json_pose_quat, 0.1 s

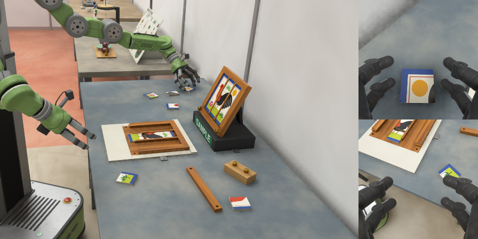R 500 -343 946, 40 58 -71, 82 -57 0, 70, tips 18 -43 146, 18 43 145, -18 43 146, -18 -43 145. L 664 513 833, 68 -32 -66, -42 -91 0, 69, tips 18 42 145, 18 -43 145, -18 -43 145, -18 43 145. Base. Camera 994 -1252 1510, -19 88 -44, 97 24 7
{"right": {"position": [0.500, -0.343, 0.946], "rotation": [0.178, -0.819, -0.428, -0.337], "gripper": 0.070, "thumb": [0.018, -0.043, 0.146], "index": [0.018, 0.043, 0.145], "middle": [-0.018, 0.043, 0.146], "ring": [-0.018, -0.043, 0.145]}, "left": {"position": [0.664, 0.513, 0.833], "rotation": [0.090, 0.890, -0.194, 0.403], "gripper": 0.069, "thumb": [0.018, 0.042, 0.145], "index": [0.018, -0.043, 0.145], "middle": [-0.018, -0.043, 0.145], "ring": [-0.018, 0.043, 0.145]}, "base": [0.000, 0.000, 0.000]}

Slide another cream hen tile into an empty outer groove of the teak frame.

{"right": {"thumb": [0.018, -0.043, 0.145], "middle": [-0.018, 0.042, 0.145], "ring": [-0.018, -0.042, 0.145]}, "left": {"position": [0.664, 0.513, 0.824], "rotation": [0.088, 0.890, -0.194, 0.403], "thumb": [0.018, 0.043, 0.145]}}
